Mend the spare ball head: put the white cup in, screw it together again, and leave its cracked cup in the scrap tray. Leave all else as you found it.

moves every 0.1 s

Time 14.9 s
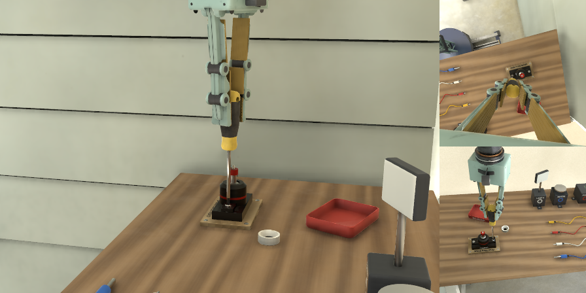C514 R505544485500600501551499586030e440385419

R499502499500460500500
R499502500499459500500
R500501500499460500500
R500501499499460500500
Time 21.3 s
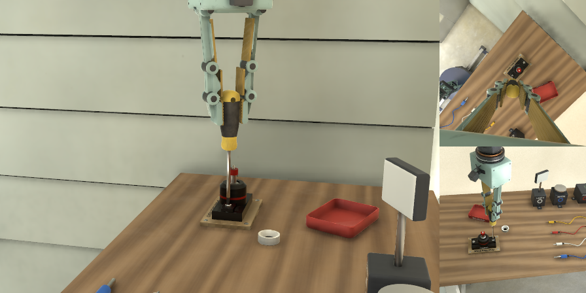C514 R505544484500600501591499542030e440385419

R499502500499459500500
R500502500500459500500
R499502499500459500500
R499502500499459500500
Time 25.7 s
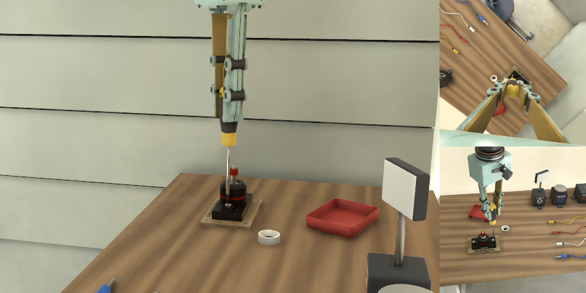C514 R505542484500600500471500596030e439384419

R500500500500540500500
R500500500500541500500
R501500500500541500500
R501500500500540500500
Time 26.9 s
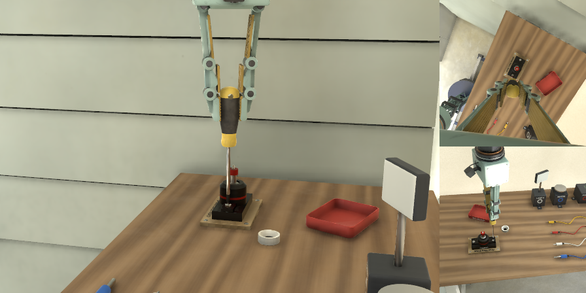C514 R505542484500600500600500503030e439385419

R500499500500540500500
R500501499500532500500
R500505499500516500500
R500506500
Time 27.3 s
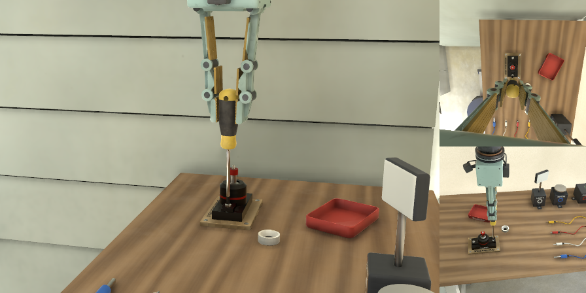C514 R505544484500600500594500466031e440385419

R500503501500501500500
R500502500
hold
hold
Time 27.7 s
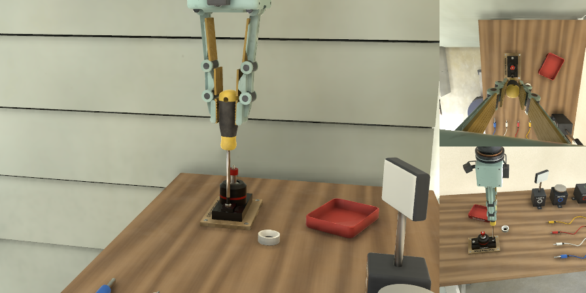C514 R505544484500600500594500465030e440385419

R500502500500482500500
R500502501500465500500
R500502501500459500500
R499502500500459500500
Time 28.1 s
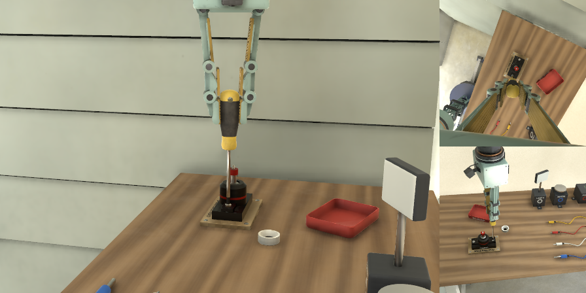C514 R505544484500600500599500512030e440385419

R499502500500459500500
R499502500500459500500
R500502501499459500500
R499502500500459500500
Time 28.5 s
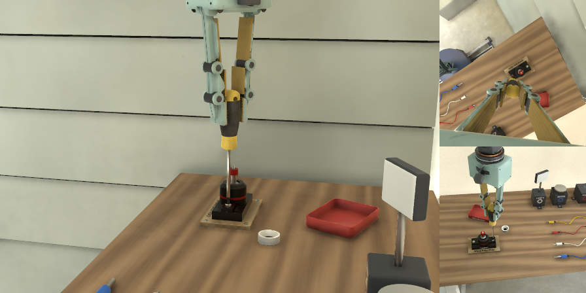C514 R505544485501600500574499567030e439385419

R499502500500459500500
R500502499500459501500
R500502500499458501500
R499502499499459500500
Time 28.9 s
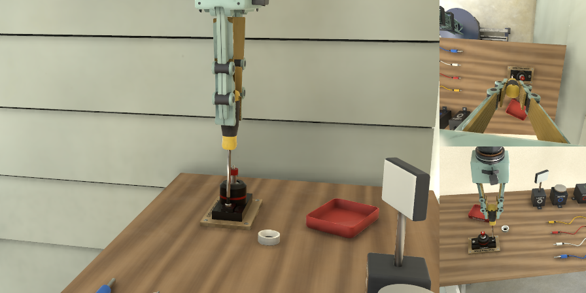C514 R505544484500600501522499597030e440385419

R498502499499459500500
R499502499499458500500
R500502499499459501500
R499502499499459500500
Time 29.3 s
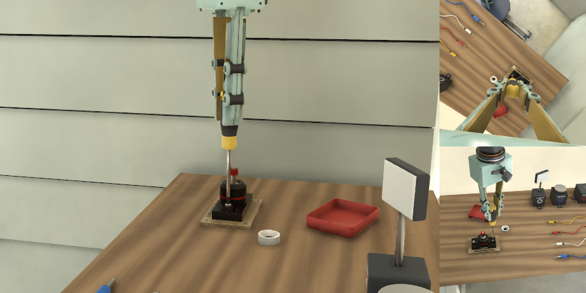C514 R505544484500600501462499593030e439385419

R499502499499459500500
R500502499499459500500
R500502499499459500500
R500502499499459500500
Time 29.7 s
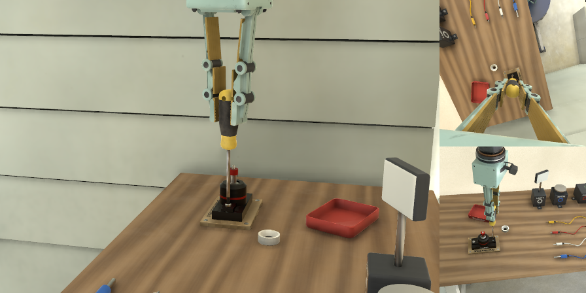C514 R505543484500600501416499554030e439385419

R500502499499459500500
R500502499499459500500
R500502499499459499500
R500502499499459499500
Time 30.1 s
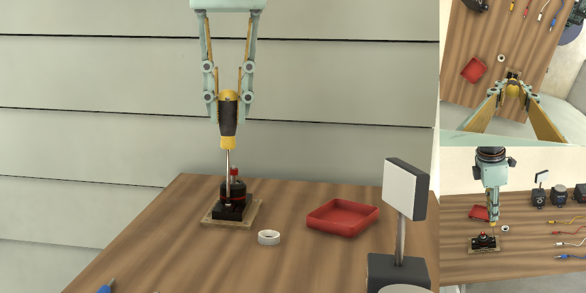C514 R505543484500600501400500496030e439385419

R501502499499459500500
R501502499499459500500
R500502499499459499500
R500502500499459499500
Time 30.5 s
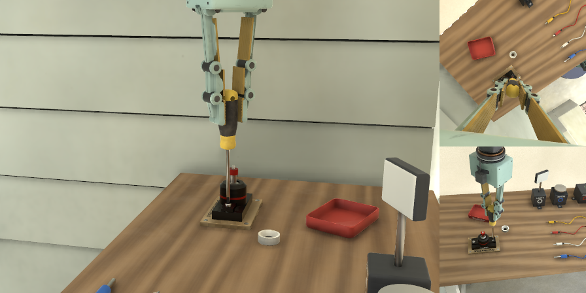C514 R505543484500600501416500446030e440385419

R501502499499458499500
R501502499499459500500
R501501499499464499500
R501497500499479499500
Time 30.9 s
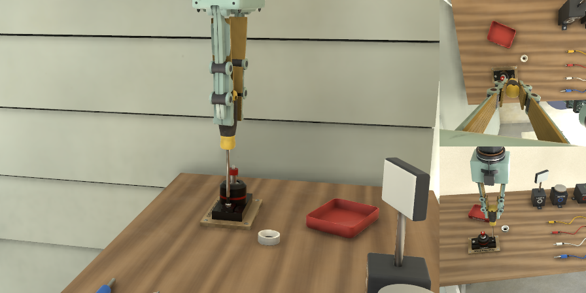C514 R505543484500600501460501408030e440385419

R501495500499498499500
R500495500499519500500
R499498500500534500500
R500500500500540500500
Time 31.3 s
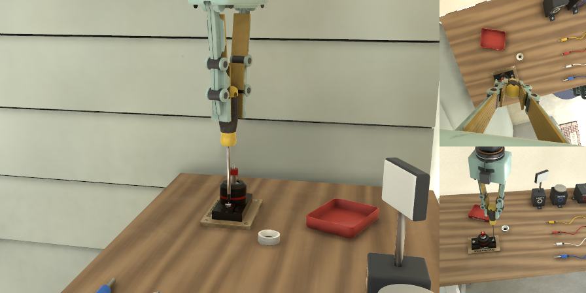C514 R505542484500600500441500419030e439384419

R499500500500540500500
R499500500500540500500
R499500500500540500500
R500500500500540500500
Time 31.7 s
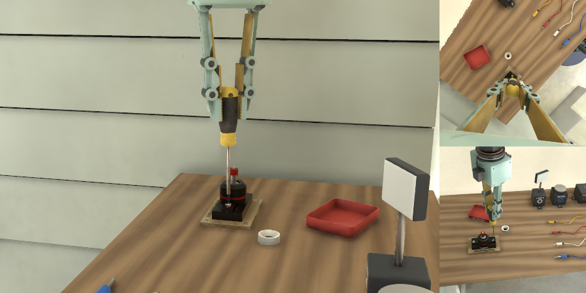C514 R505542484500600500403500475030e439384419

R500500500500540500500
R500499500500540500500
R500499500500540500500
R500500501500540500500
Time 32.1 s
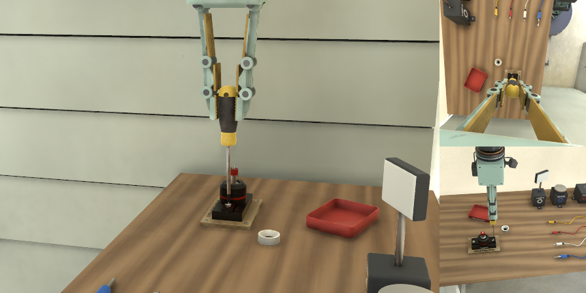C514 R505542484500600500406500535030e439384419

R500500501500540500500
R499500500500541500500
R499500500501540500500
R500500500501540500500
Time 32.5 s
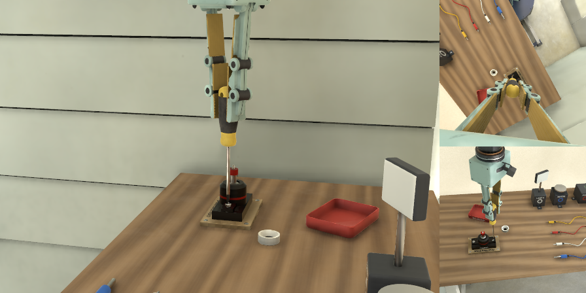C514 R505542484500600500444500583030e439384419

R500499500500540501500
R500500501500540501500
R501500501500540500500
R501500500500540500500
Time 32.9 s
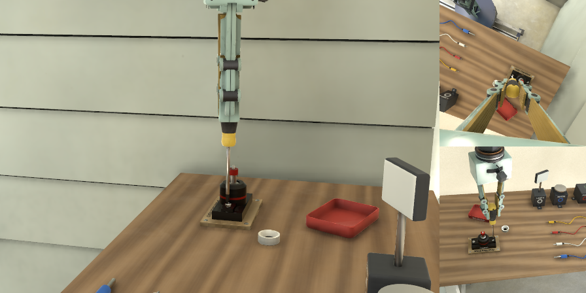C514 R505542484500600500501500600030e439385419

R500499500500541500500
R500500500500541500500
R500500500500540500500
R500500500500540500500
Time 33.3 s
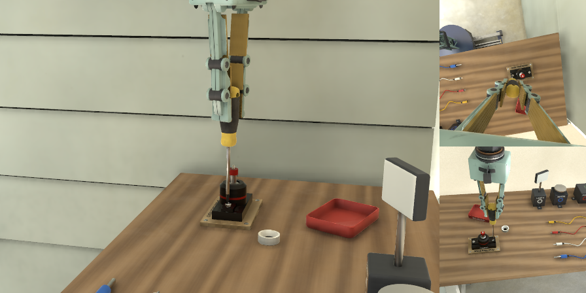C514 R505542484500600500552500585030e439385419

R500500500500540500500
R501499500500540500500
R501499500500540500500
R500500500500540500500
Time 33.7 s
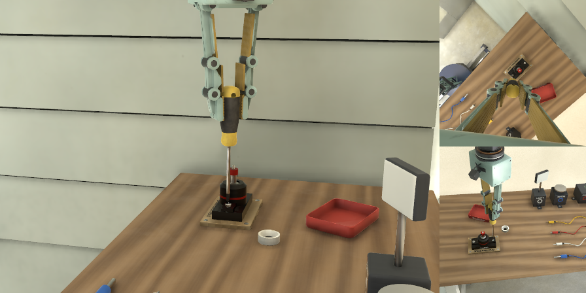C514 R505542484500600500594500533030e439385419

R500500500500540500500
R500500500500540500500
R500499500500540500500
R500502500500533500500
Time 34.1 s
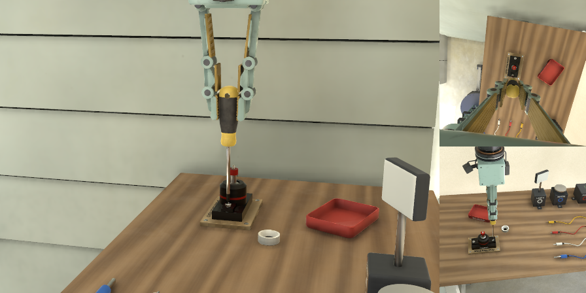C514 R505542484500600500597500474030e439385419

R500505500500517500500
R500506500
R500503500
hold
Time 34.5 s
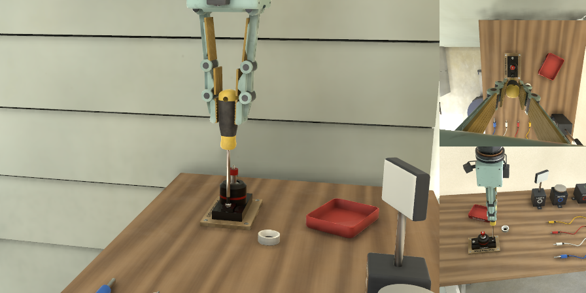C514 R505543484500600500594500465030e440385419

hold
R500502500500483500500
R500502500500466500500
R500502500500459500500
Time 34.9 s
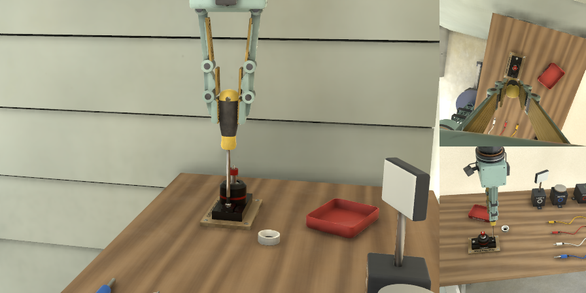C514 R505543484500600500600500497030e440385419

R500502501500459500500
R499502500500459500500
R499502500500459500500
R499502500500459500500
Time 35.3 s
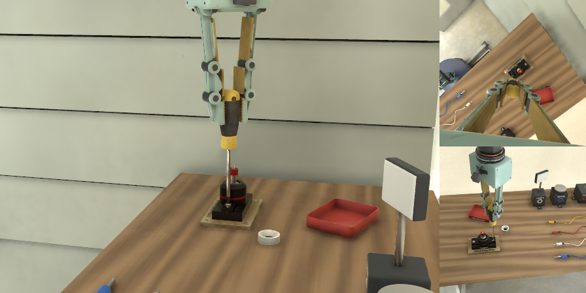C514 R505543484501600501584499554030e439385419

R500502500499458500500
R500502500499458500500
R499502500500459500500
R499502499500459500500
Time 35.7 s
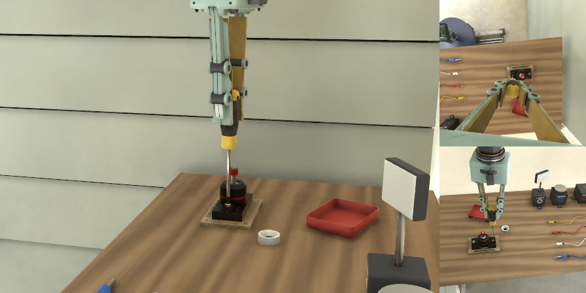C514 R505543484501600501537499593030e439385419

R499502499499459500500
R500502500499459500500
R500502499499459500500
R500502499499459500500
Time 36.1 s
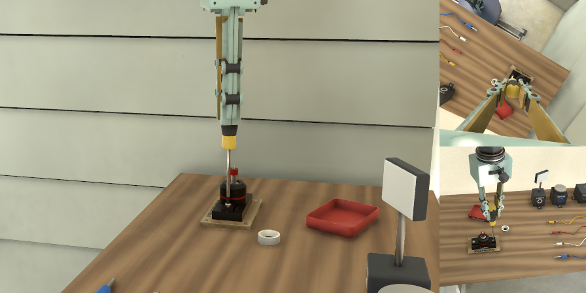C514 R505543484500600501477499597030e439385419

R499502499499459500500
R499502499499459500500
R500502499499459500500
R500502499499459500500
